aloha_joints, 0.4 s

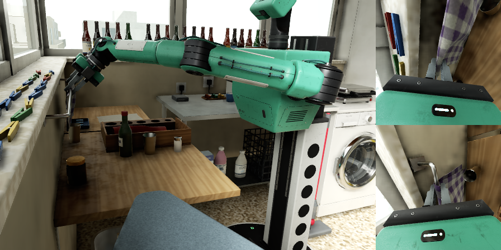R joints 109 54 -105 84 -107 54 -50, 794 -418 259, 71 -4 -71, -71 4 -71, 13. L joints 102 -19 -101 38 71 -65 -28, 805 -211 259, 70 -4 -71, -71 3 -70, 13. Torso joints 592. Camera 827 925 450, -38 -88 -28, -92 39 3
[1.787, -0.339, -1.757, 0.661, 1.232, -1.134, -0.489, 0.11, 1.894, 0.950, -1.839, 1.468, -1.871, 0.938, -0.866, 0.12, 0.592]

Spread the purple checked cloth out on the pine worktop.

[1.788, -0.337, -1.756, 0.663, 1.232, -1.135, -0.488, 0.10, 1.894, 0.950, -1.838, 1.467, -1.872, 0.937, -0.865, 0.11, 0.592]
